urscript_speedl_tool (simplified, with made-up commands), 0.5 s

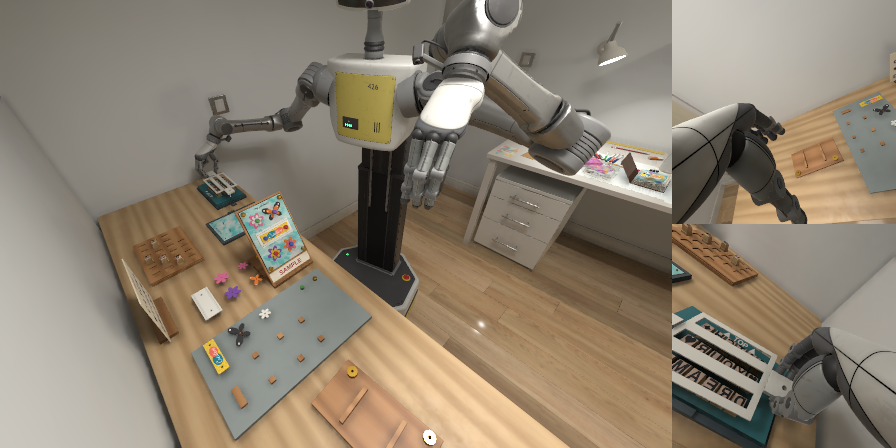R -637 637 1218, -2 100 -3, -74 -3 -67, 28, tips 15 29 134, 26 73 135, 7 74 135, -11 47 61. L 136 238 407, 0 100 0, 53 0 85, 104, tips 9 10 133, 25 -112 135, 7 -113 135, -11 -113 131. Base. Camera 712, -3 63 78, 100 4 0

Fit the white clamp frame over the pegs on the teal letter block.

right: speedl(in_tool([-0.005, 0.000, 0.010, 0.00, 0.04, 0.04]), a=5)
right: rq_move(223)
right: set_thumb([0.000, 0.000, 0.000])
right: set_index([0.000, 0.000, 0.000])
right: set_middle([0.000, 0.000, 0.000])
right: set_ring([0.000, 0.000, 0.000])
left: speedl(in_tool([0.000, 0.000, 0.000, 0.00, 0.00, 0.00]), a=5)
left: rq_move(0)
left: set_thumb([0.000, 0.000, 0.000])
left: set_index([0.000, 0.000, 0.000])
left: set_middle([0.000, 0.000, 0.000])
left: set_ring([0.000, 0.000, 0.000])
set_base([0.000, 0.000, 0.000])
